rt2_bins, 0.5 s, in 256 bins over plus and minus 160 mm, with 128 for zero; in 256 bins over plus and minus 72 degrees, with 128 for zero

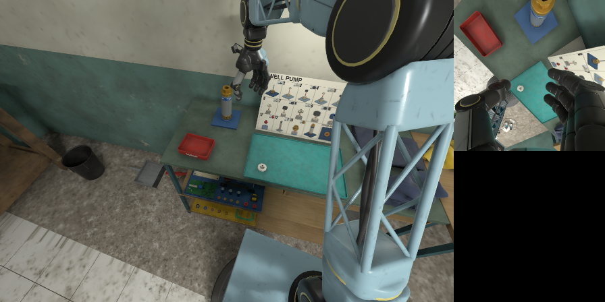R 656 397 310, -1 -1 -100, 86 -51 0, 70, tips 0 -49 176, 30 44 178, 0 44 178, -30 44 178. Camera 8 231 792, 55 22 -81, 37 -93 0

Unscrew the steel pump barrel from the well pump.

0 172 189 107 128 129 48 149 128 130 128 128 129 128 128 129 128 128 129 128
